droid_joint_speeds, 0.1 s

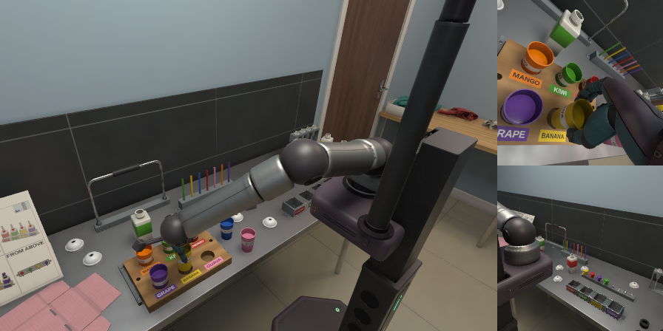R joints -89 74 -34 62 -4 60 94, 340 507 115, -6 -16 -98, 94 -34 0, 45, tips 15 15 124, 24 75 126, 6 75 125, -10 43 57, -22 42 52. Torso joints 816. Base. Camera -256 783 828, 64 -57 -52, -64 -77 5

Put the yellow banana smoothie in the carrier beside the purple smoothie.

[0.00, -0.01, 0.00, 0.04, 0.00, -0.03, 0.00, 0.69, 0.000, 0.000, 0.000, 0.000, 0.000, 0.000, 0.000, 0.000, 0.000, 0.000, 0.000, 0.000, 0.000, 0.000, 0.000, 0.000, 0.000, 0.000, 0.00]
